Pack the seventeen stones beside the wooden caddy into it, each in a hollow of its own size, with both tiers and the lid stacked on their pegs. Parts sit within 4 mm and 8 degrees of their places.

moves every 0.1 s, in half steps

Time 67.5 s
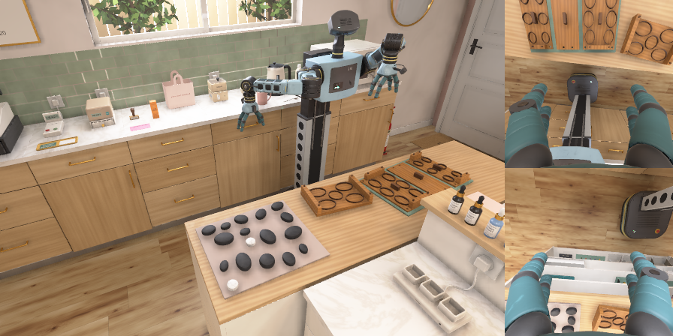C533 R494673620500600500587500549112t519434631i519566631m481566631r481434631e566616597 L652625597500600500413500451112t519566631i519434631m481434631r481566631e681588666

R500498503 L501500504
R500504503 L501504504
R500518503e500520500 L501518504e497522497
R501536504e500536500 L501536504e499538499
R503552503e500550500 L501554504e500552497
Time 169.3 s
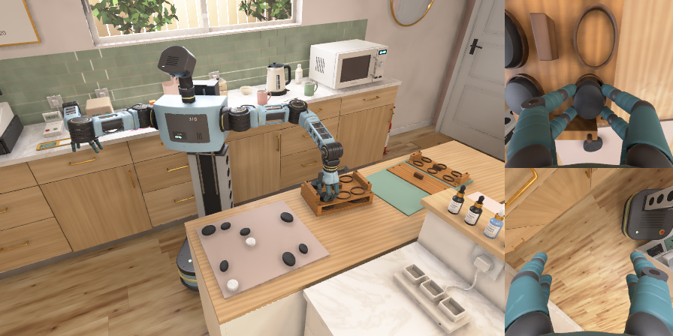C533 R279687596500600500599500484112t519434631i519566631m481566631r481434631e321631533 L577711514500600500528500404032t519524630i519475631m481475631r481525631e549641584

Lt500505500i500496500m500496500r500504500
hold
Lt500502500
Li500498500m500498500r500502500
Lt500501501
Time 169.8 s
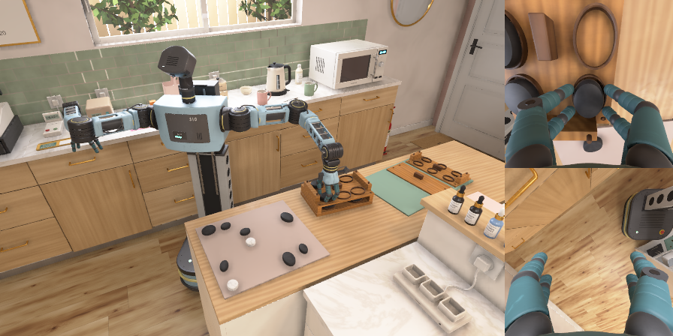C533 R279687596500600500599500484112t519434631i519566631m481566631r481434631e321631533 L577711514500600500528500404042t519529630i519471631m481471631r481529631e549641584

hold
Lm500499500r500501500
Lt500501500
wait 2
L500484503
L499466501t500501500i500498500m500499500r500501500
L490438499500498500500
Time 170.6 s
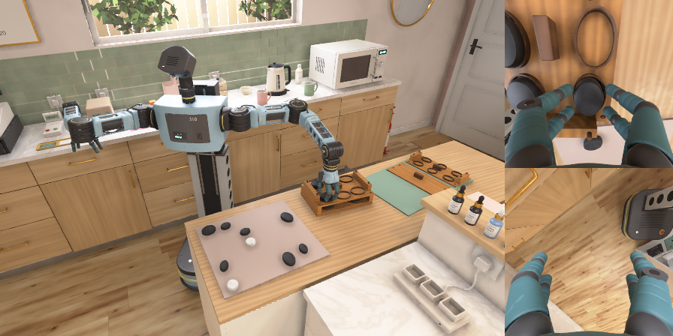C533 R279687596500600500599500484112t519434631i519566631m481566631r481434631e321631533 L577709514500600500528500404044t519530631i519470631m481470631r481530631e549641584

L476422496m500499500e497498509
L441432489500496500500m500499500r500501500e499498507
L405456480500496500500e499500504
L370484470500494500500e501500496
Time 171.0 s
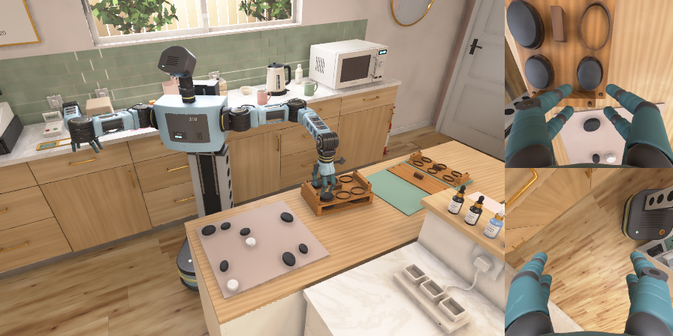C533 R279687596500600500599500484112t519434631i519566631m481566631r481434631e321631533 L569698512500600500530500405046t519531631i519469631m481469631r481531631e549640586

L348502466501494501500e506500480
L339514464501492501500e508500466
L336522464500492503500e511500449
L334528463500492503500e514500429
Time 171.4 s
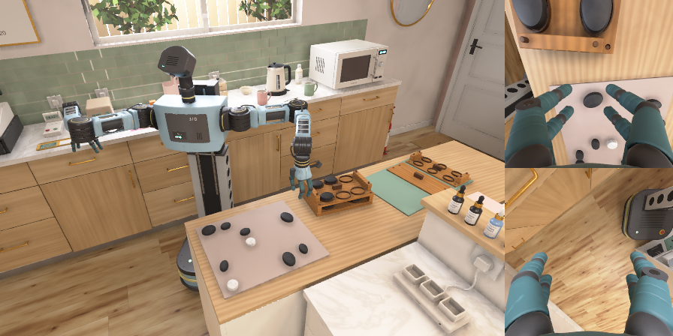C533 R279687596500600500599500484112t519434631i519566631m481566631r481434631e321631533 L543699505501600500534500406046t519531631i519469631m481469631r481531631e550640581

L334530463500492503500e512500411
L336530464500492503500e508502395
L334530466500492503500
L334530466500492503500
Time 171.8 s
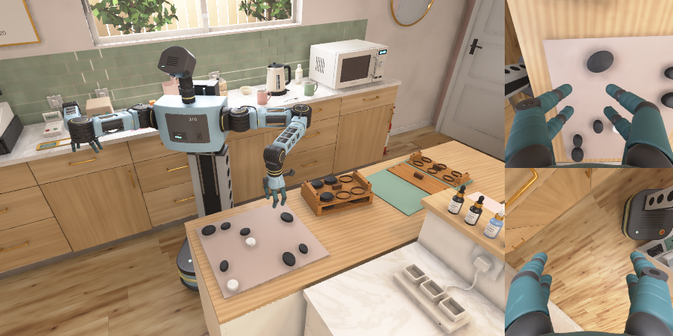C533 R279687596500600500599500484112t519434631i519566631m481566631r481434631e321631533 L515704498501600500538500408046t519531631i519469631m481469631r481531631e552640564

L334530466500492503500
L334530463499492504500
L334528463497492503500e437512342
L333528465497494503500e417512345
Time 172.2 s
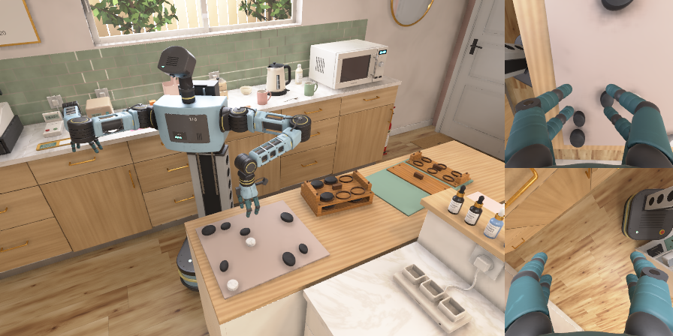C533 R279687596500600500599500484112t519434631i519566631m481566631r481434631e321631533 L487709491501600501543500410046t519531631i519469631m481469631r481531631e546642538

L336526464499494501500e404510355
L341526467500492503500e393518372
L353524470e392518393
L378520475499494501500e400518419
